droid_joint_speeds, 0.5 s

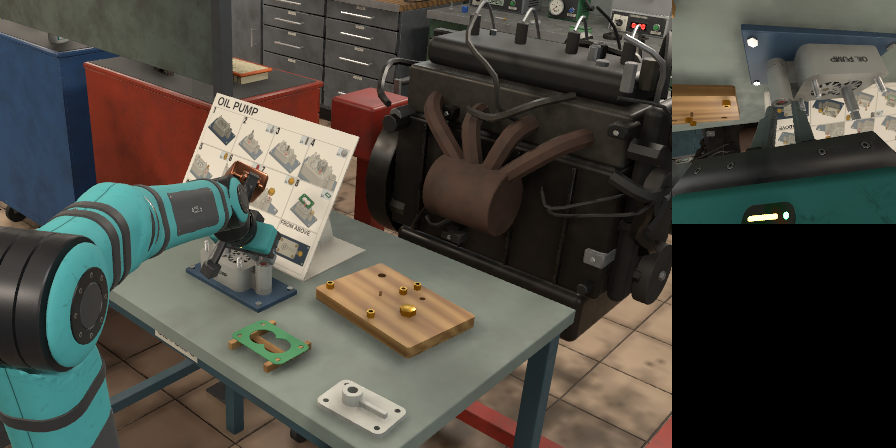R joints -36 -15 124 -19 29 26, 545 306 926, 64 27 -72, -38 92 0, 22. Camera -257 -671 1583, 64 64 -42, 71 -70 4

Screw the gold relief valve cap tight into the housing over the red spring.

[0.01, -0.01, -0.04, 0.04, 0.05, -0.05, 0.81]
